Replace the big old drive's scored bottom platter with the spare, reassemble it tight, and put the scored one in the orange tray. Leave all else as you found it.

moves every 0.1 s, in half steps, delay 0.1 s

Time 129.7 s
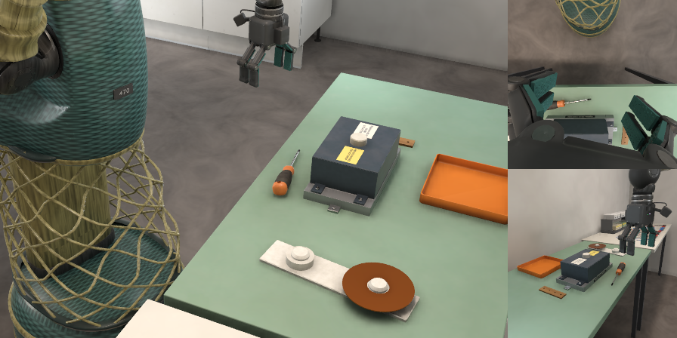C533 R513679622500600500566500575112e419559580

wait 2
R499500498 B500500503
R497500495500502500500 B500500506
R498500493 B500500508
R496500491500502500500 B500500510
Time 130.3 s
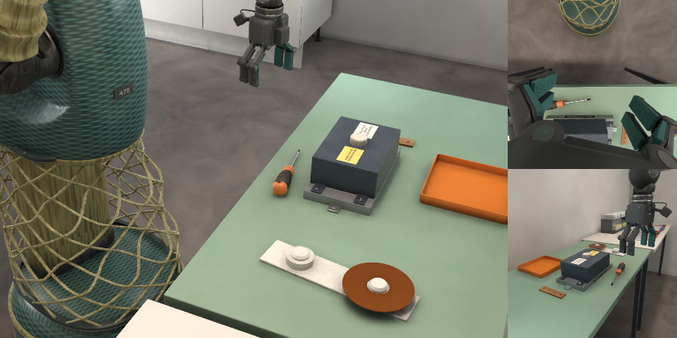C533 R513679623500600500566500575112e420559580

R495500486500502500500 B500500513
R494500484500504500500 B500500515
R492500482500504500500 B500500517
R491500477500506500500 B500500519
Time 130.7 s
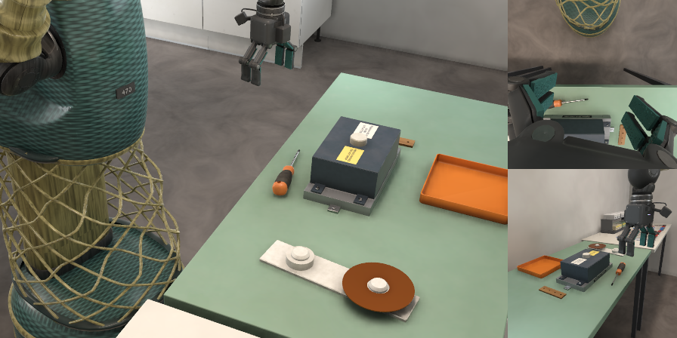C533 R514679625500600500565500576112e421558580

R490498473500506500500 B500500520
R489498470500506500500 B500500521
R488500466500508500500e482498483 B500500522
R486500466500508500500e482498483 B500500523
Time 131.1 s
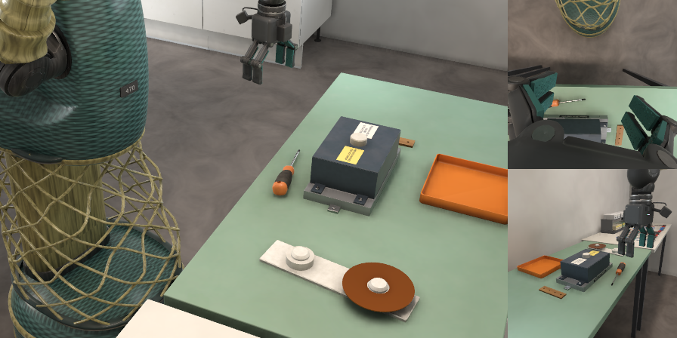C533 R515678627500600500563500577112e424557580

R486500466498508500500e482496483 B500500523
R487498464498510500500e479496484 B500500523
R487500462500510500500 B500500523
R485500461500508502500 B500500522
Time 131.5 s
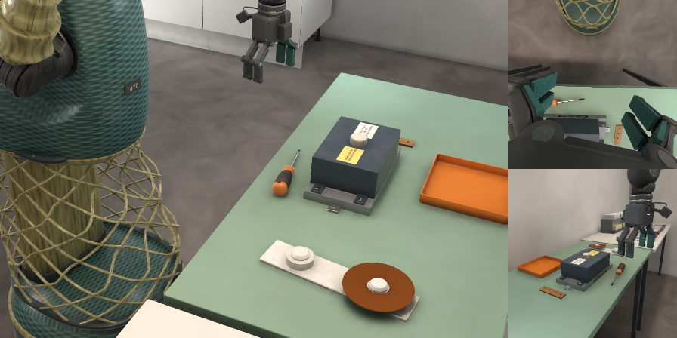C533 R515678627501600500563500577112e426557578

R485500461500508502500 B500500521
R487500464500508500500 B500500520
R488500466500508500500 B500500519
R488500466500508500500 B500500517
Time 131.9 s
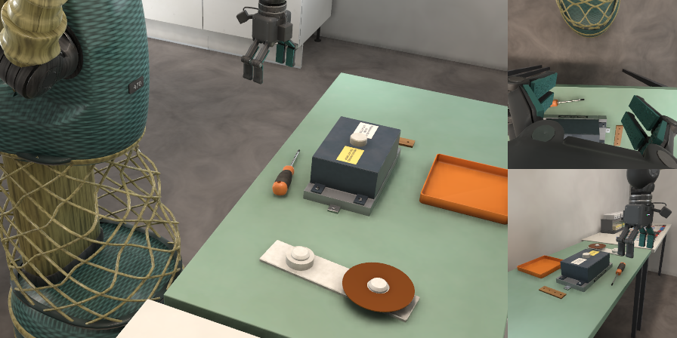C533 R515679627500600500563500578112e427556577

R488500468498508500500 B500500515
R488498472498506500500e483498485 B500500512
R491498477500506500500 B500500510
R493500478 B500500508
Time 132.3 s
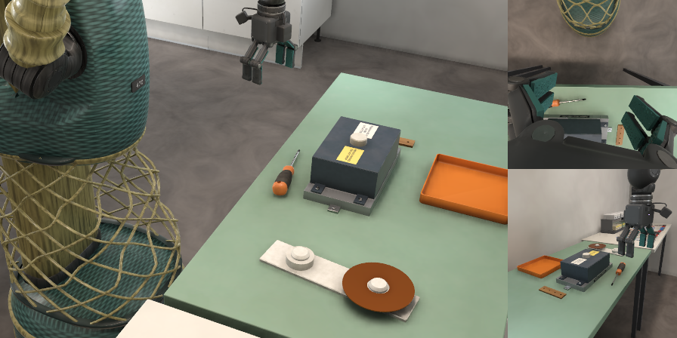C533 R515678626500600500564500577112e427555575

R492500482500504500500 B500500505
R493500488
R496500491500502500500
R498500491500502502500
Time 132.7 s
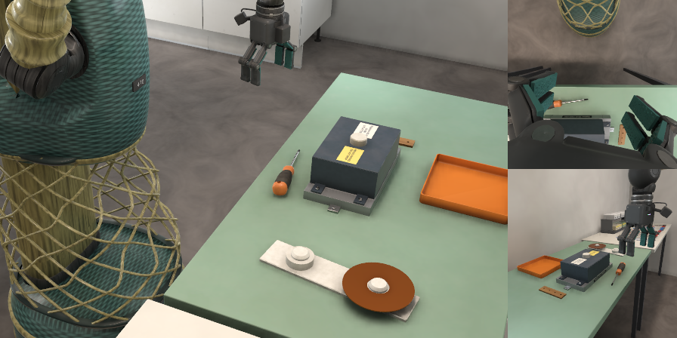C533 R514679624500600500565500576112e426555574

hold
R499498498
hold
R500500500
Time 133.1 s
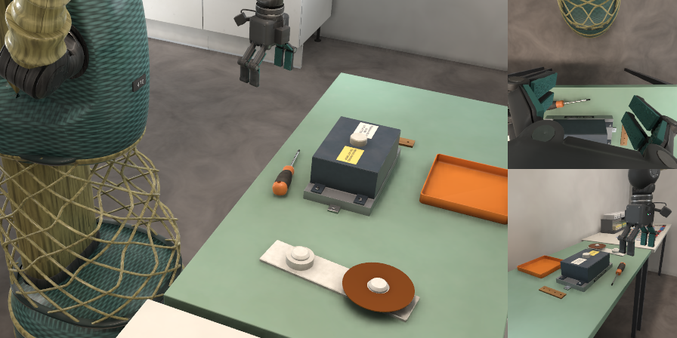C533 R513678623500600500566500575112e426555573

hold
hold
hold
hold
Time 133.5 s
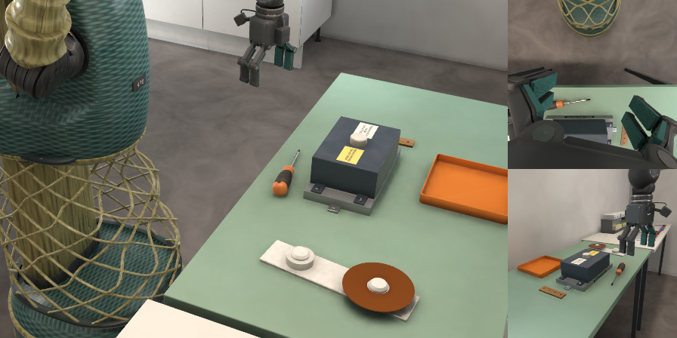C533 R513679623500600500566500575112e426555573

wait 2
Re504494501
hold
R500502500e508490502
Re510488502
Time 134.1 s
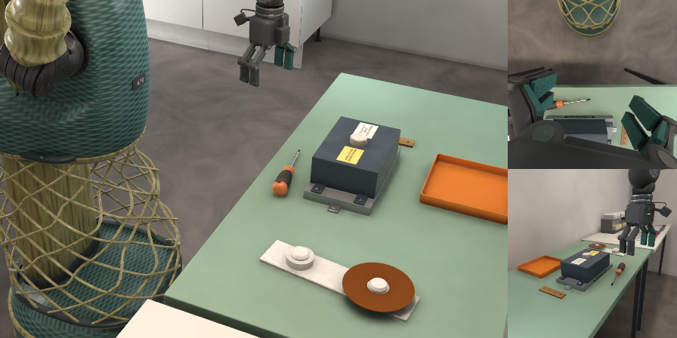C533 R513679623499600500566500575112e426554573

Re512484503
Re514484503
Re513480505
Re515480506
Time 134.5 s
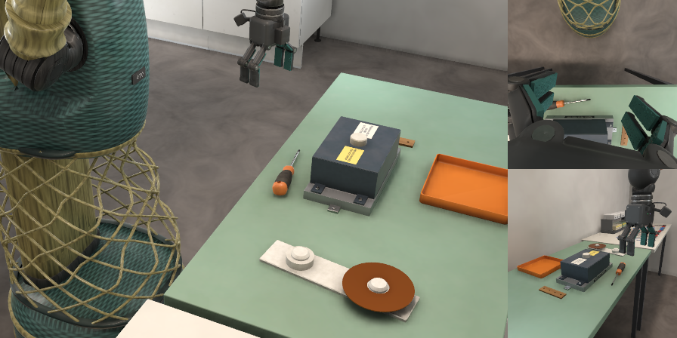C533 R513679623499600500566500575112e429551574

Re517478504
Re519476505
Re519476507
Re521474507
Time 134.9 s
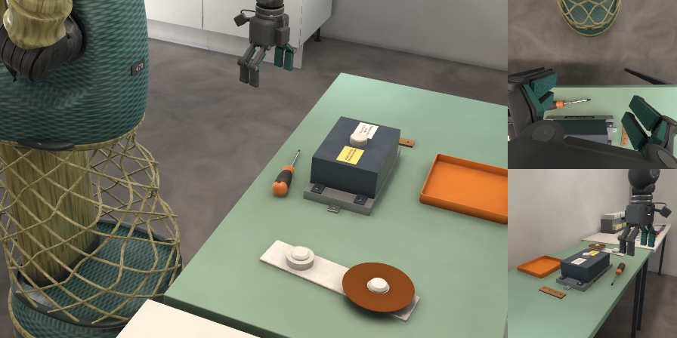C533 R513679623499600500566500575112e432546575

Re523472508
Re526470511
Re526472511
Re526472511
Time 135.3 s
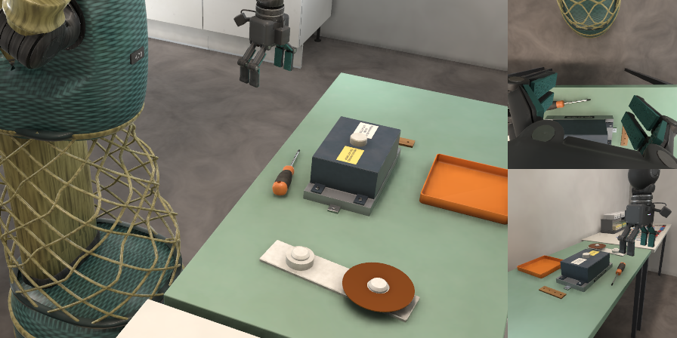C533 R513679623499600500566500575112e437540577

Re528472511
Re530470512
Re530470514
Re530472514
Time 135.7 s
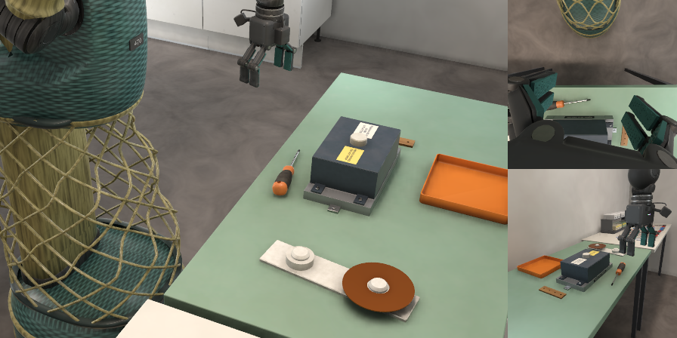C533 R513679623499600500566500575112e443534579

R500502502e530472514
Re529472516
R500500500e529474516
Re529474516
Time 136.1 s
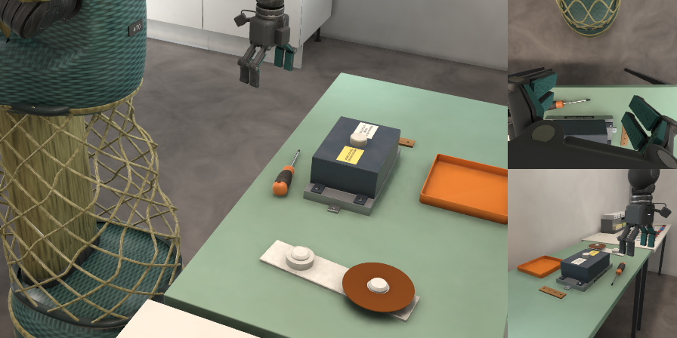C533 R514679623499600500566500575112e450528582

Re529474516
Re529474516
Re529476518
Re529476518
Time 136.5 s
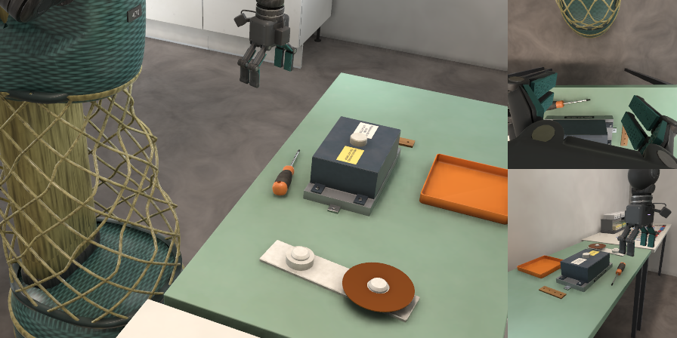C533 R513679623499600500566500575112e457522585

Re529478518
Re529478518
R500498500e529478518
Re530478520
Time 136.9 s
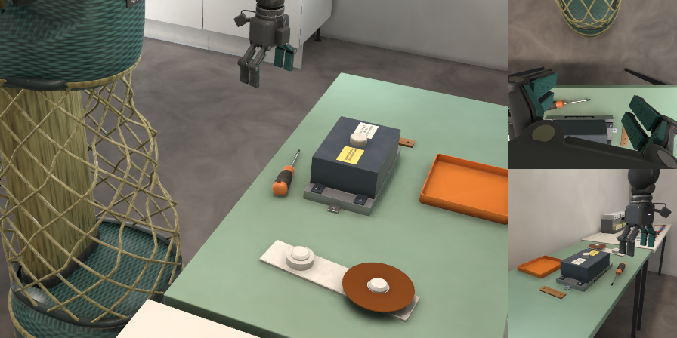C533 R513679623499600500566500575112e463518589

Re530480520
Re530480520
Re530482522
Re528482521
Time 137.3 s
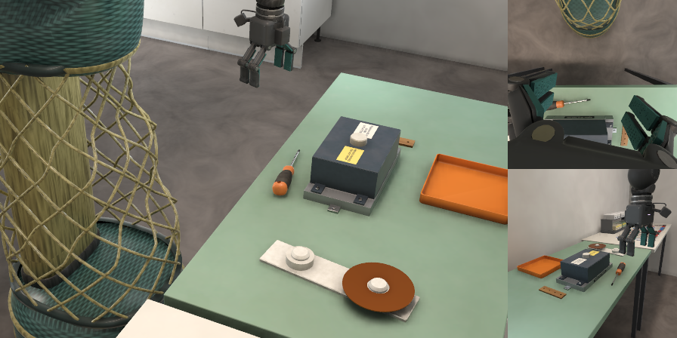C533 R513679623499600500566500575112e470513592

Re528484521
Re528484521
Re524486520
Re520488518
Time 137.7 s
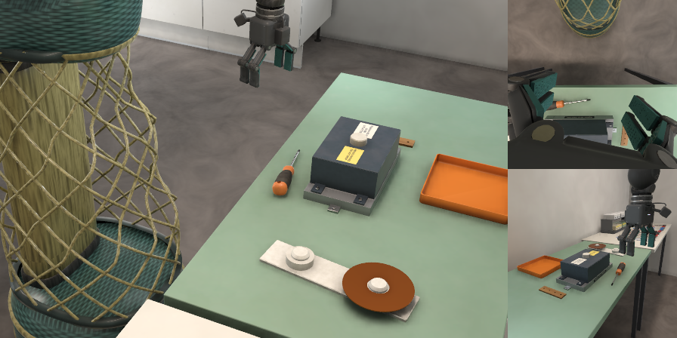C533 R513679623499600500566500575112e476510597

R500498500e517490515
Re515490512
Re514492512
Re510494511
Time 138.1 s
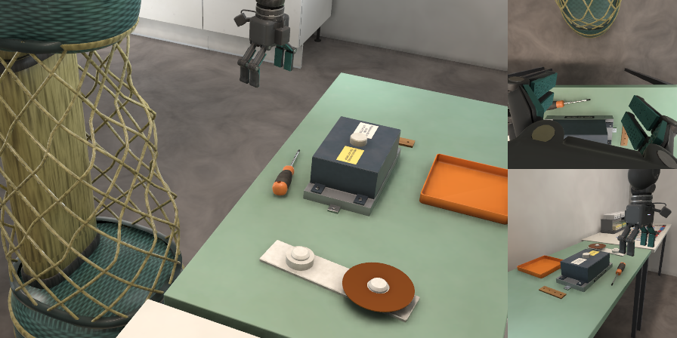C533 R513679623499600500566500575112e480508600

Re508494508
hold
R500498500e506494508
Re507496506
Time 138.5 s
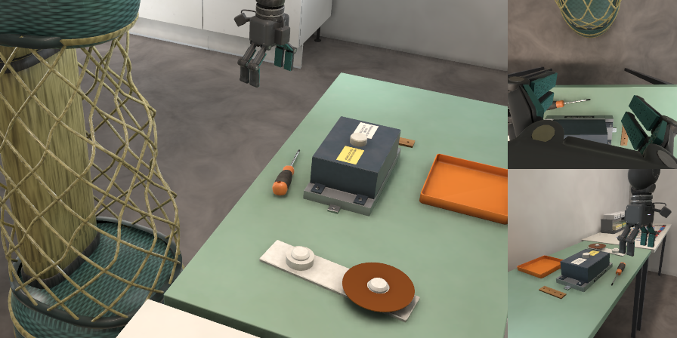C533 R513679623500600500566500575112e482507601

hold
hold
hold
hold
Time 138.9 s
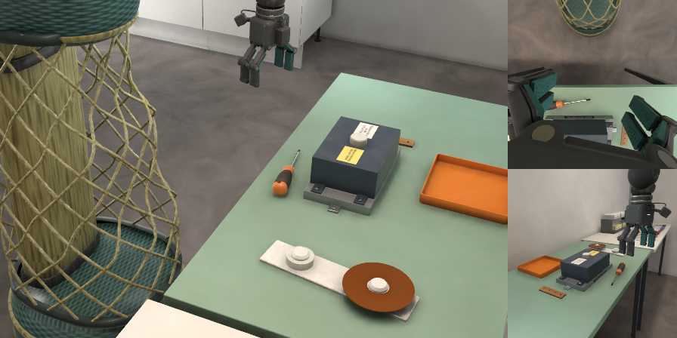C533 R514679623500600500566500575112e483506602

R503502495506492501500
R509508488514480503492
R517516475521466505500e502548354
R521522466528456505486e495568334
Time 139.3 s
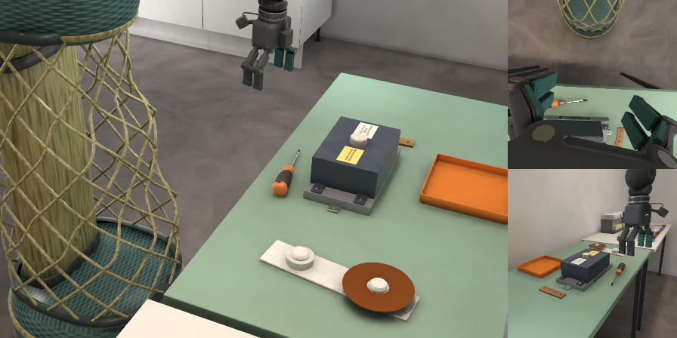C533 R515680621497600506557496582107e484509591

R524524463530448504500e485584323
R522524460531442500492e475596331
R519522457530436495500e466604341
R518522455529434493491
